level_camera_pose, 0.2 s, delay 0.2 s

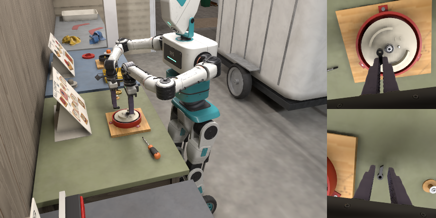R -311 849 1553, 0 100 0, -30 1 96, 30. L -182 797 1369, 0 100 0, -30 0 96, 7. Base. Camera 1745, 0 50 87, 100 0 0
R422712638500600500470501596030 L454699592500600500470500596007 B500500500

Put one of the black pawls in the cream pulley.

R422712638500600500471501596030 L454700592500600500471500596000
